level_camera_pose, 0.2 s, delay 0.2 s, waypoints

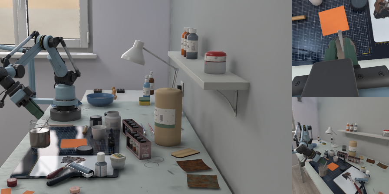R -414 397 1502, 67 74 7, 11 0 -99, 19. Camera 1315, 0 21 98, 100 -1 0
R397599626567574507511500401019

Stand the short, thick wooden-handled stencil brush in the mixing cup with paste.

R399593631560578520537496407030
